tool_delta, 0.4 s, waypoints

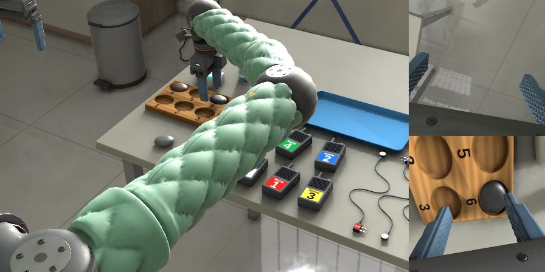R -48 955 1484, 1 100 1, 46 -1 89, 62. L -487 753 1428, 0 100 0, -90 0 44, 110. Camera 1015, -4 60 80, 100 7 0

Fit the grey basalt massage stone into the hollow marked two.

R540354488500500446500 L500500500500500500500
